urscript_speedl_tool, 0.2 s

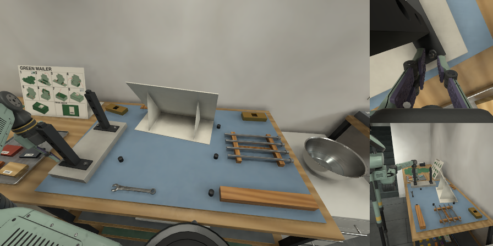R -513 479 347, 18 98 -3, -63 9 -77, 20. Base. Camera 557, 0 66 75, 100 0 0

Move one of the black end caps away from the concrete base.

speedl(in_tool([-0.041, -0.141, -0.070, 0.00, 0.00, 0.00]), a=5)
rq_move(179)
set_base([0.000, 0.000, 0.00])
